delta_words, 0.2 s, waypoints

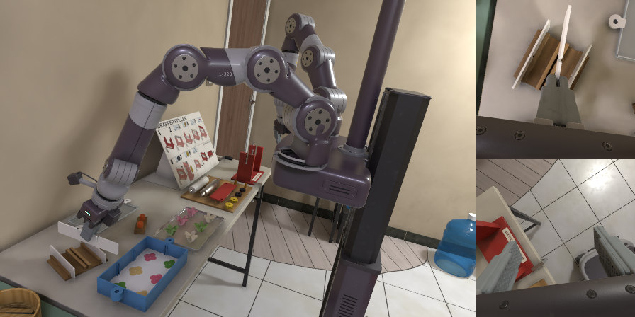R 274 344 1315, 31 89 33, 74 0 -67, 94. L -322 481 669, -41 90 13, 32 1 95, 2. Base. Camera 575, 4 32 95, 99 -13 0

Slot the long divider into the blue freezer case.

R right 0 L right 15 up 1 near 1 ccw 9 close 2
